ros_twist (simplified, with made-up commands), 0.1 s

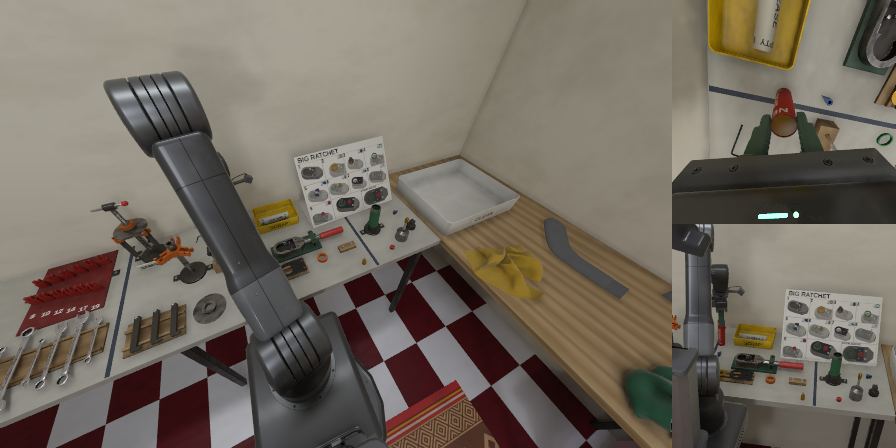R 611 98 121, 0 0 -100, -93 -36 0, 31. Camera -77 -29 719, 64 -25 -72, -36 -93 0

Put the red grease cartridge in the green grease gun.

twist: {linear: {x: 0.002, y: 0.000, z: 0.129}, angular: {x: 0.00, y: 0.00, z: 0.00}}
gripper: {position: 0.029}
